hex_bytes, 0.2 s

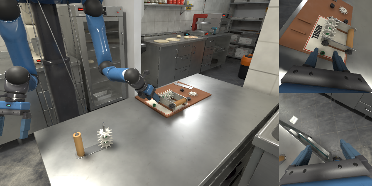R -480 412 471, -5 85 -53, -100 0 9, 94. L 82 440 807, 53 75 39, 71 -14 -69, 48. Base. Camera 509, 0 45 89, 100 -1 0

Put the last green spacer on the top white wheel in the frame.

8008008008008008000008257E188F82A8A49B87DA800800800
